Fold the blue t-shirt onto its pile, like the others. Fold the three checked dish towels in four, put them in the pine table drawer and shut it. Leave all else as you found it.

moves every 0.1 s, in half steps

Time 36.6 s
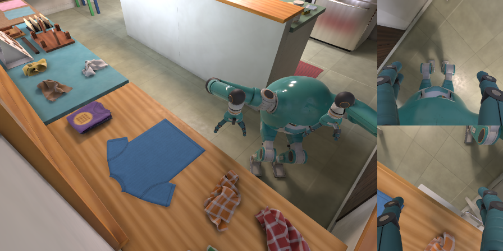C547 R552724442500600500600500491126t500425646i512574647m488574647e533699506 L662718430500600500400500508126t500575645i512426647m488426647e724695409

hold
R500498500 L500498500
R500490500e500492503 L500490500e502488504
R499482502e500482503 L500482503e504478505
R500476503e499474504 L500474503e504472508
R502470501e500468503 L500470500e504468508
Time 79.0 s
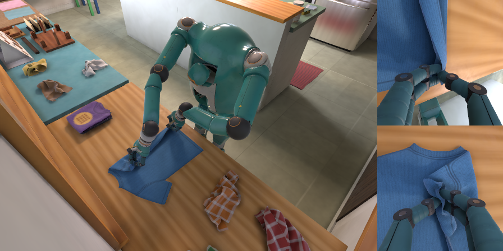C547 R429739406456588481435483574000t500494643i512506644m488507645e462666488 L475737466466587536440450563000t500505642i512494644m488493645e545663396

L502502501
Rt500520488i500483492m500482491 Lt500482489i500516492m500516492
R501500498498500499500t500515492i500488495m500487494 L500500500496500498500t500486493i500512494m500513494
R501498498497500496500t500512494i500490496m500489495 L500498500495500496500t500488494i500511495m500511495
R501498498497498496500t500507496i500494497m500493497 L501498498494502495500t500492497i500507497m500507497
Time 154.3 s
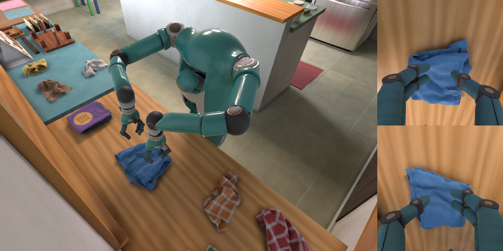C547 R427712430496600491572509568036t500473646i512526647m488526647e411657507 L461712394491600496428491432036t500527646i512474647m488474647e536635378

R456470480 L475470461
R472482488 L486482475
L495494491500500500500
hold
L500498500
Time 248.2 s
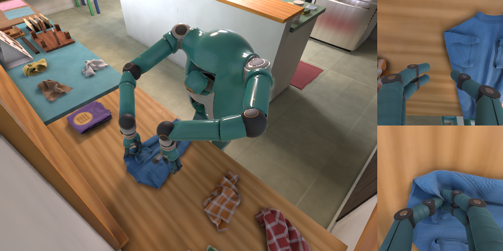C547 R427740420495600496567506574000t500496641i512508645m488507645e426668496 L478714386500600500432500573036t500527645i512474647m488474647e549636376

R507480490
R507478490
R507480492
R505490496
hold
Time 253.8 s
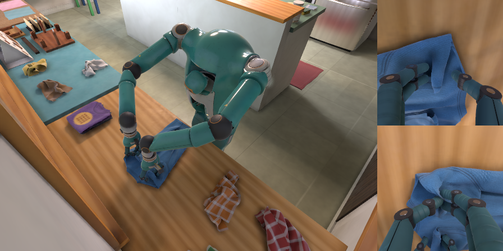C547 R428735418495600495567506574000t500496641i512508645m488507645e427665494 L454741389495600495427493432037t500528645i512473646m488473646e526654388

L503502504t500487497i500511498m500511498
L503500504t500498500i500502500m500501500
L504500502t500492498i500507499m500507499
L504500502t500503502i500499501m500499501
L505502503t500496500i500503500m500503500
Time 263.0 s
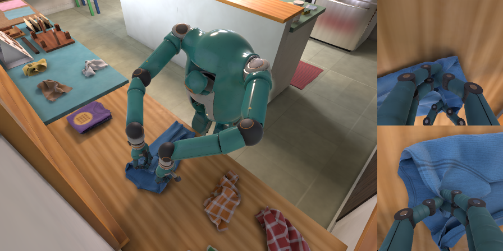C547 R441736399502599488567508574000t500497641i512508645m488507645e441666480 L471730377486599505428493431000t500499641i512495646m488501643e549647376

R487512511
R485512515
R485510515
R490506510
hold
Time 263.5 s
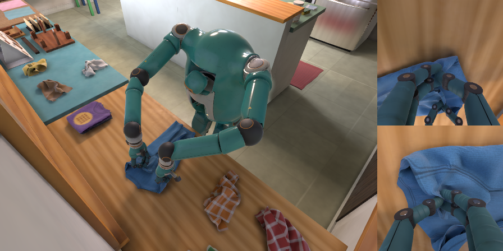C547 R438738402502599487567508574000t500497641i512508645m488507645e438667483 L470730377486599505428493431000t500499641i512495646m488501643e548647376

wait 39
Rt500516491i500483492m500484493
Rt500505498i500493497m500494498
R498500499t500492503i500503500m500504501
Rt500489504i500506501m500507502
Rt500488504i500506501m500507501
Rt500493502i500504501
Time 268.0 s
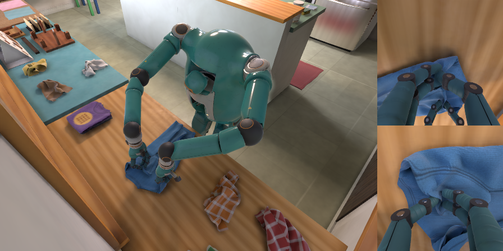C547 R438739402502599488567508574008t500487645i512512646m488512647e438667483 L471730377486599505428493431000t500499641i512495646m488501643e549647376

Rt500498500m500502500
Rt500499500i500502500m500502500
Rt500498500i500503500m500502500
R498500499
hold
Rt500499500i500501500m500501500
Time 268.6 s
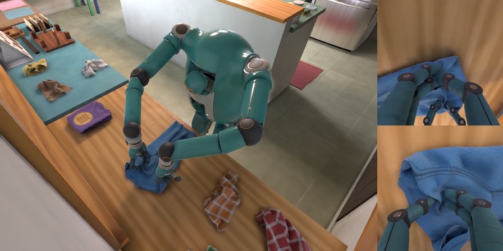C547 R438739402502599488567508574017t500482646i512516647m488516647e438667482 L471730377486599505428493431000t500499641i512495646m488501643e549647376

R501498498t500497500i500503500m500503500
Rm500503500
R498500499
hold
Rt500497500i500503500m500503500
R501498498t500499500i500501500m500501500
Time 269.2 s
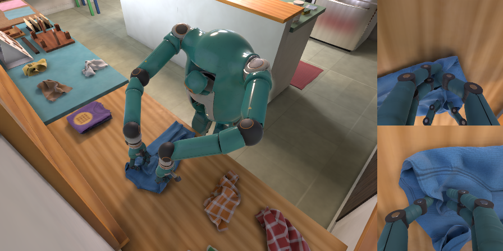C547 R438738402502599488567508574023t500479646i512520647m488519647e439667482 L471730377486599505428493431000t500499641i512495646m488501643e549647376

R498494499t500496500i500504500m500504500
R496486498t500499500i500501500m500501500
R494478499t500496500i500504500m500504500
R494468499t500499500i500501500m500501500
R493466501t500497500i500504500m500504500
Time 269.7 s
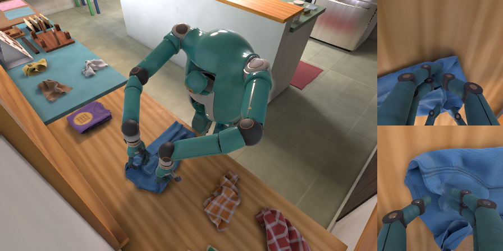C547 R437734401502599487567508574031t500475646i512523647m488523647e437665482 L471730377486599505428493431000t500499641i512495646m488501643e549647376

R492468502
R490472506
R485476510502498501500
R479480518504498500500
R473482524
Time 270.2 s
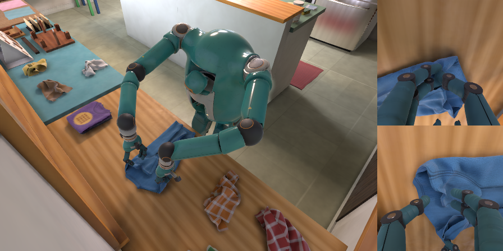C547 R433726404502599489566507575036t500473646i512526647m488526647e434661484 L471730377486599505428493431000t500499641i512495646m488501643e549647376

R464482533502498501500
R457484541502498501500
R452484547503498499500
R446484553504498500500
R441486559
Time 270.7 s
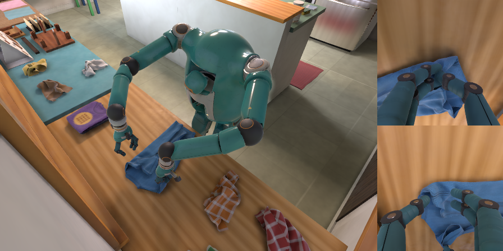C547 R421722415501600491565506576036t500473646i512526647m488526647e425658495 L471730377486599505428493431000t500499641i512495646m488501643e549647376

R436488563503498499500
R432490570503498499500
R429490573504498500500
R449494552
R480498521
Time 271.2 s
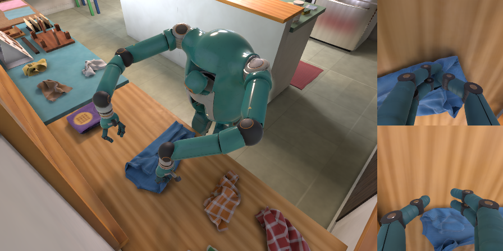C547 R405719432501600494564504577036t500473646i512526647m488526647e416656510 L470730377486599505428493431000t500499641i512495646m488501643e549647376

hold
R501500498
R500500500
hold
L494490506
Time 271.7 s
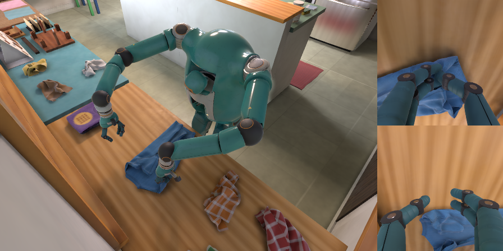C547 R404719433501600494564504577036t500473646i512526647m488526647e416656510 L470730377486599505428493431000t500499641i512495646m488501643e549647376

L485478515496498498500
L478472520495498497500
L476474519496498495500
L476478519496496495500
L475484521496496495500
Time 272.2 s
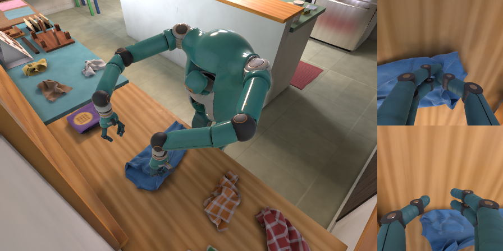C547 R404719433501600494564504577036t500473646i512526647m488526647e416656510 L465723382489599501430493429000t500499641i512495646m488501643e543643378

L474490522497498496500
L471496523497498496500
L471498523496496498500e464492517
L471498525496496498500
L472498526496496498500
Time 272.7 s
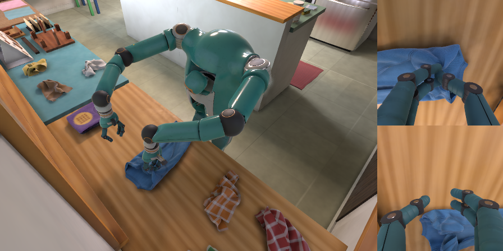C547 R404719433501600494564504577036t500473646i512526647m488526647e416656510 L457722389492600498432493427000t500499641i512495646m488501643e533642382

L471498528497496496500
L471498525497496496500
L471498525496496498500
L471502525496498498500
L471504525496498498500
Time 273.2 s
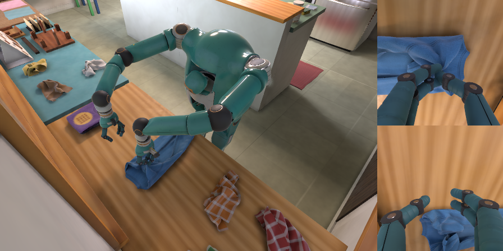C547 R404719433501600494564504577036t500473646i512526647m488526647e416656510 L449722396495600495434493425000t500499641i512495646m488501643e524642389

L472510526496498498500
L473514524496498498500
L473518524496496498500
L471520523
L474520522496498498500
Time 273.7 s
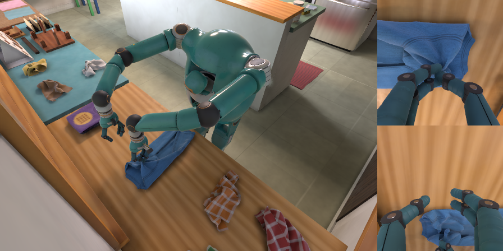C547 R404719433501600494564504577036t500473646i512526647m488526647e416656510 L441727402497600492436492424000t500499641i512495646m488501643e515646396

L479520518497498496500
L480518516
L482518516
L482518516497500501500
L483520514
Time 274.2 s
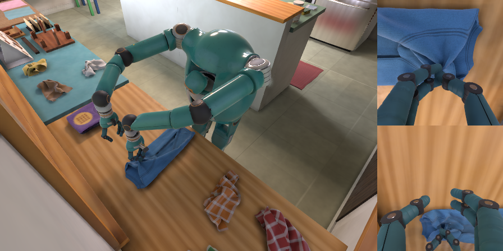C547 R404719433501600494564504577036t500473646i512526647m488526647e416656510 L436732406498600491436492424000t500499641i512495646m488501643e508650404

L487518511498500499500i500522487
L490518506
L496516503
L501516498
L505514496
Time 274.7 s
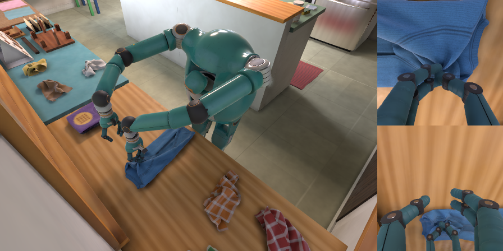C547 R404719433501600494564504577036t500473646i512526647m488526647e416656510 L435737407499600490436492424000t500499641i512495646m488501643e506654408

L508514493
L508508493
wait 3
Lt500482488i500521488m500513493
Lt500490494i500514493m500506497
Lt500504501i500502498m500495502
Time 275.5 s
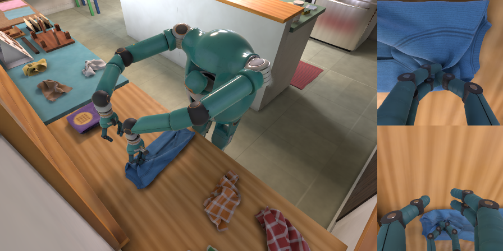C547 R404719433501600494564504577036t500473646i512526647m488526647e416656510 L436738406499600490436492424000t500500642i512495646m488500643e507655407

Lt500512504i500495500m500489504
Lt500512504i500493501m500490503
hold
Lt500504501
Li500499500
Lt500502500i500497500m500497500
Lm500497500
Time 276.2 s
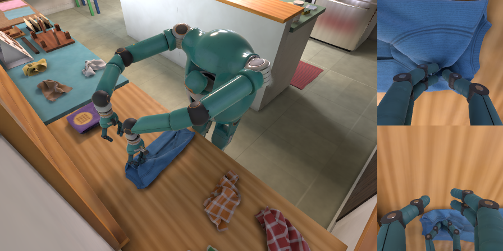C547 R404719433501600494564504577036t500473646i512526647m488526647e416656510 L436738406499600490436492424006t500512645i512489647m488490646e507655407

Lt500502500i500498500
hold
Lt500503500i500497500m500497500
L498500499
hold
hold
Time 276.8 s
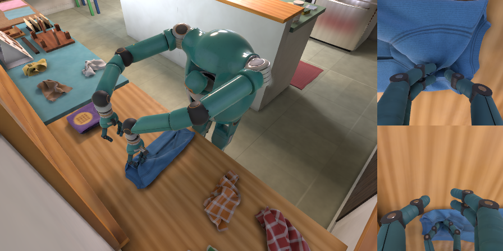C547 R404719433501600494564504577036t500473646i512526647m488526647e416656510 L436738406499600490436492424014t500516645i512485647m488485646e507655407

Lt500503500i500497500m500497500
hold
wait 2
Lt500503500i500497500m500497500
hold
L498500499
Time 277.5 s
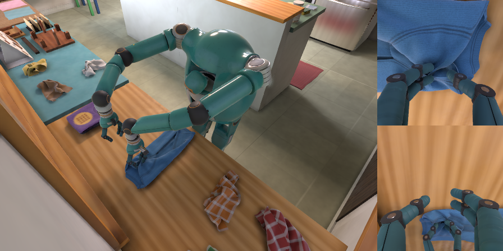C547 R404719433501600494564504577036t500473646i512526647m488526647e416656510 L436738406499600490436492424023t500521645i512481647m488481646e507655407

hold
Lt500503500i500497500m500497500
L500500500
hold
hold
L500498500t500501500i500498500m500498500
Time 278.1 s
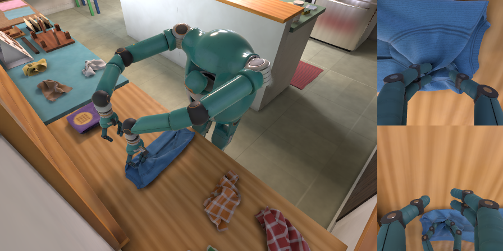C547 R404719433501600494564504577036t500473646i512526647m488526647e416656510 L436738406499600490436492424029t500524645i512477647m488478646e506655407

L499492497
L500484496t500502500i500498500m500498500
L502476496
L502470496t500502500i500498500m500498500
L501468494
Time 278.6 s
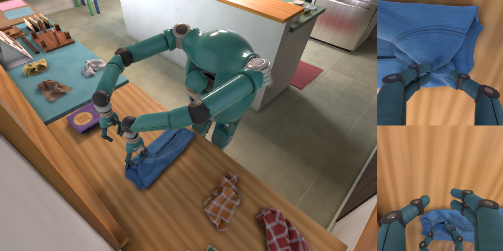C547 R404719433501600494564504577036t500473646i512526647m488526647e416656510 L436733405499599490436492424034t500526645i512475647m488475646e507651405

L502468492
L506470489503500499500
L510474485504500500500m500499500
L518478480506500501500
L523478474506500501500
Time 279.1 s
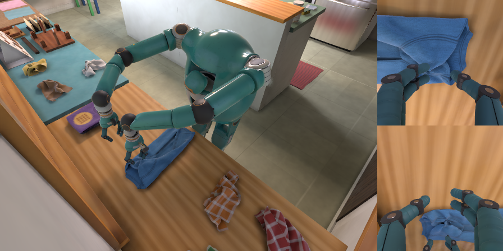C547 R404719433501600494564504577036t500473646i512526647m488526647e416656510 L438725402498600493436493423036t500527645i512474647m488474647e511647400

L527478467505500503500
L530476462505500503500t500501500i500499500
L535478457506500501500
L540480456506500501500
L542480452506498501500
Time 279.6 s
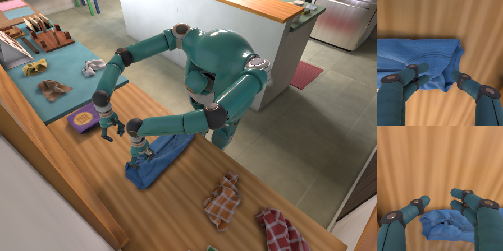C547 R404719433501600494564504577036t500473646i512526647m488526647e416656510 L447719392496600498436496423037t500528646i512473647m488474647e522643390

L537480456
L522490476502500501500
hold
hold
hold
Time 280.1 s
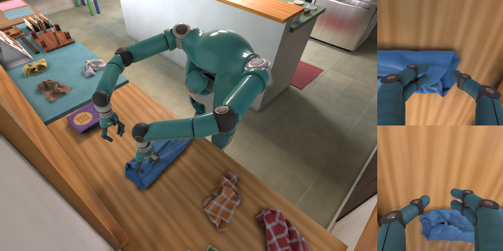C547 R404719433501600494564504577036t500473646i512526647m488526647e416656510 L453717386495600500437497423037t500528646i512473647m488474647e528641386

R519502474 L496506495501500498500
R536504447 L494512494
R543508437502500501500 L494518494
R538508443 L493518492503500499500
R535510448 L494518494
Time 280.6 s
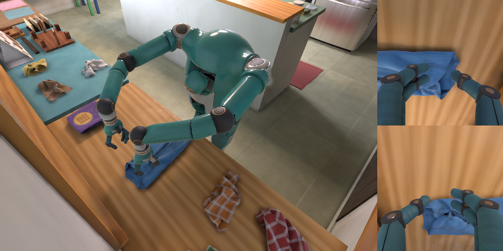C547 R412720421501600495564503577036t500473646i512526647m488526647e422657498 L451720384496600501436499423037t500528646i512473647m488474647e525644387

R532512454502500501500 L495518497501500498500
R529512459 L496518495
R524514463 L496518495501500498500t500499500i500501500m500501500
R519516469500500500500 L496518495
R513518475 L496520498
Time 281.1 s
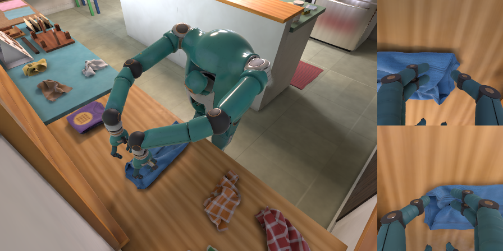C547 R419724410501600496564502577036t500473646i512526647m488526647e432658486 L450725383498600503436501423036t500527645i512474647m488474647e523648390

R510518481 L498522499
R510520482 L498522499
R508524486 L496520498
R507528488 L498522499
R505530491 L499524502
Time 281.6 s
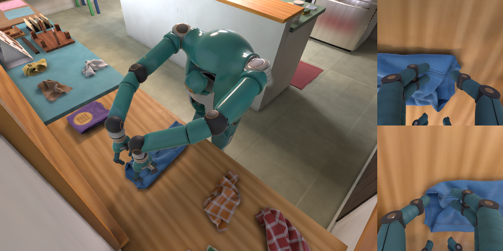C547 R422730406501600496564502577036t500473646i512526647m488526647e438660480 L449731383498600502437500423036t500527645i512474647m488474647e521651391

R504528493 L500522500
R501518498 L498514499
R498506499
hold
hold
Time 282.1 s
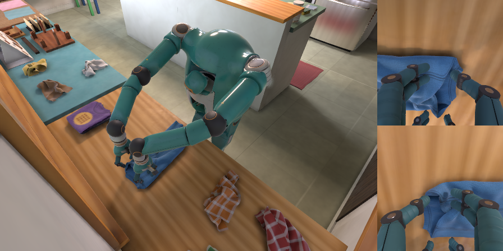C547 R422734405501600496564503577036t500473646i512526647m488526647e441662478 L449734383498600502437500423036t500527645i512474647m488474647e521653392

R503506499 L500506500
R503514499503500499500 L501514498
R503516499 L501516498
R503514499 L501516498
R503516499 L501514498
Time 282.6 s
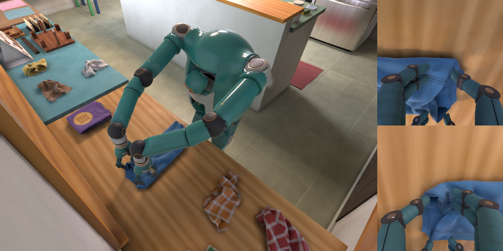C547 R423737405501600497564501577036t500473646i512526647m488526647e444663476 L449737383498600502437500423036t500527645i512474647m488474647e520655392

R503516499501500498500 L501516498
R503516499 L501514498
R503514499 L501514498
R503510499 L500510500
hold
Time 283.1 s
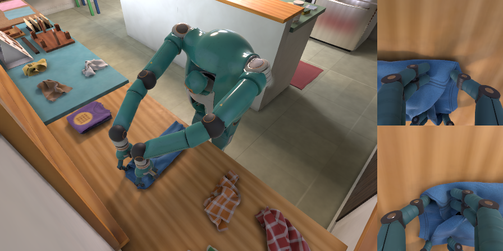C547 R423741405502600497564501577036t500473646i512526647m488526647e448665474 L449741382498600502437500423036t500527645i512474647m488474647e520658393

hold
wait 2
R500502500 L500502500
R500506500 L500506500
R500508500 L500508500
R500508500 L500506500
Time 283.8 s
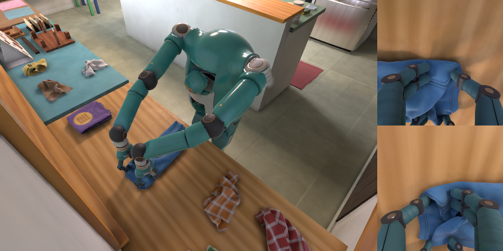C547 R423742405502600497564501577036t500473646i512526647m488526647e450665473 L449742383498600502437500423035t500527645i512474647m488474647e520658394

L500506500
R500506500 L500508500
Lm500499500
Rt500501499 Lt500499500m500500501
R500506500t500506498i500497499m500497499 L500506500500502500500t500493498i500505499m500505499
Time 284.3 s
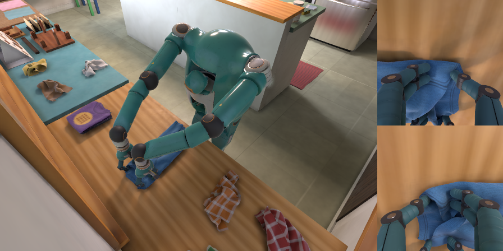C547 R423742405502600497564501577035t500473646i512525646m488525646e450665473 L449742383498600503437501423035t500527645i512475646m488475646e519659394

R500506500t500512497i500493499m500492498 Lt500485495i500511497m500511497
R500506500t500520493i500486496m500485496 L502504501500500500500t500476491i500518495m500518494
R502504501t500526488i500479493m500479493 L502504501t500475489i500520493m500520493
R501504503t500521490i500481494m500482494 Lt500484493i500515495m500515495
Rt500509497i500490498m500490498 L502500501t500493499i500508499m500508499
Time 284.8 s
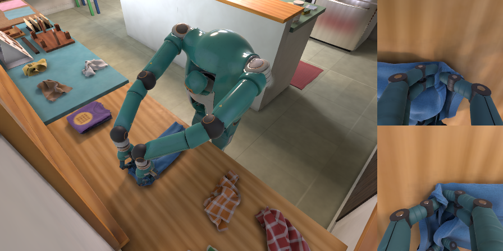C547 R424743405502600498564501577000t500495638i512511642m488510642e447666475 L450743383498600503436501423000t500506639i512489642m488489642e520659394

R503502504t500503501i500495500m500495500 L503502504t500499501i500504500m500503500
R503504504t500500502i500498501m500497501 L503504504t500500501i500503500m500502500
R503506504t500499502i500499501m500499500 L503506504t500501502i500501501m500501501
R503508504t500498502i500500501m500500501 L503506504t500500501i500501501
R503508504t500498502i500502502m500501501 L503506504t500497499i500502500m500502500
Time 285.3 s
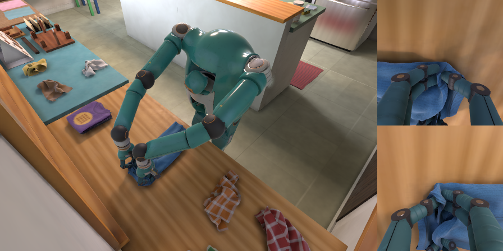C547 R424743406502600497564501577000t500493642i512509643m488509644e445666477 L450743384498600503436501423001t500510643i512491643m488491644e520659393

R503506504i500502502 L503508504t500494498i500503500m500504500
R504506505t500503500i500499501m500498500 L503508504t500492497i500504499m500505499
R504508505t500506498i500497500m500496499 L504506505t500490496i500506499m500506498
R503508504t500513494i500492497m500491496 Lt500481490i500512495m500513494
R502506505t500516492i500489496m500488495 L504506505t500479489i500514494m500514494
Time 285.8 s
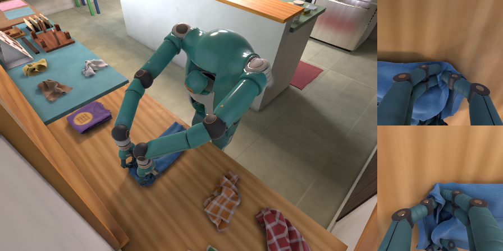C547 R425742407502600497564501577000t500493643i512508644m488508644e443667478 L451743385498600503436501423000t500509643i512493643m488493644e521658393

R503506506t500521488i500485493m500484492 Lt500478487i500515493m500516493
Rt500522487i500484493m500483492 L503506504t500478487i500515493
R503506504i500484492 L504506505t500478487i500516493
R503506504m500482491 L504504505
hold
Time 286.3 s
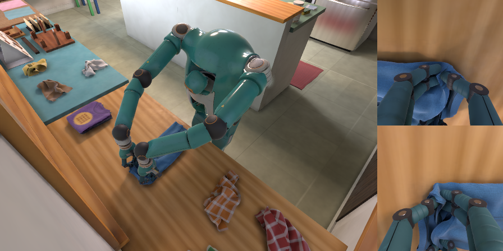C547 R426742407502600497564501577000t500494642i512507644m488507644e442667479 L452743386498600503436501423000t500508643i512494643m488494644e522658392

R501506503t500522486 Lm500516492
hold
L502506501
hold
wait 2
R501498503 L501498503
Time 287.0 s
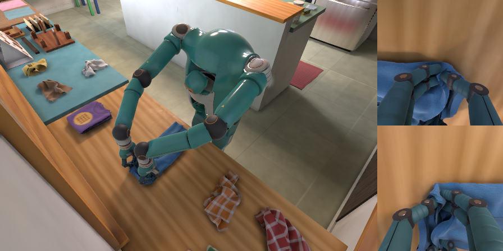C547 R426742408502600497564501577000t500494642i512507644m488507644e441667480 L452743386498600503436501423000t500508643i512494643m488494644e522658392

R503490504 L503490504
R503482504 L503482504
R503476506501500498500 L504476505t500477486
R505476507 L505474507
R507478508 L507476508
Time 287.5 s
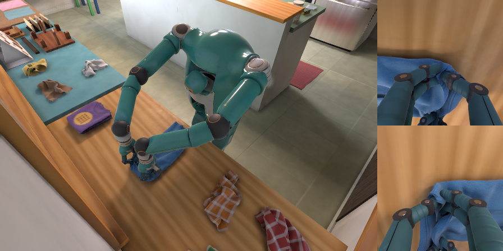C547 R427737409503600498564500577000t500494642i512507644m488507644e437665482 L453737387498600502436501423000t500508643i512494644m488494644e524654389

R507474508500502500500 L507474508499500502500
R509470512499502502500 L509470512
R512466516499500502500 L513466514499500502500
R513466518499500502500 L516466518499500502500
R516464520499500502500 L516466520499500502500
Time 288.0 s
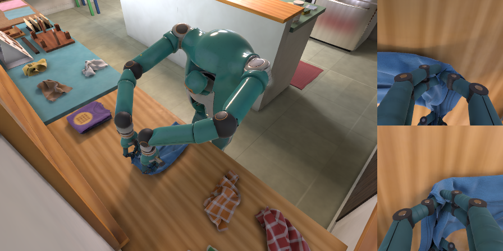C547 R430728413501600496564502576000t500494642i512507644m488507644e430661488 L456728391496600501436498423000t500508643i512494644m488494644e528647385

R518466521497500501500 L518466521499500502500
R517468523497500501500 L519468524499500502500
R519470524499500502500 L519470524499500502500
R521474525498500504500 L519474524496500503500
R521478525496500503500 L521476525495500504500
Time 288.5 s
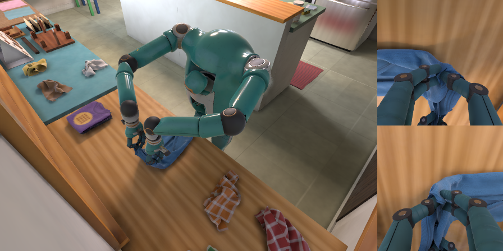C547 R435719419498600493564507576000t500494642i512507644m488507644e424657495 L461719397493600498436494423000t500508643i512494644m488494643e534640382

R521480528496500503500 L524480527
R521480528498500504500 L524482527498500504500
R523482529498500504500 L523482529498500504500
R524482531496500503500 L525484529496500503500
R526484532496500503500 L526486532496500503500
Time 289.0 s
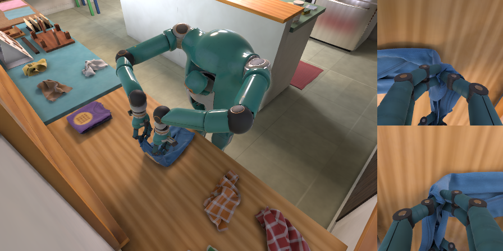C547 R441715426495599490564511576000t500494642i512507644m488507644e419655502 L467715404490599495437490423000t500508643i512494644m488494643e539635380

R524488531498500504500 L526488532496500503500
R515494519498500504500 L517492518
R506498506
L500502500
L498502499500500500500
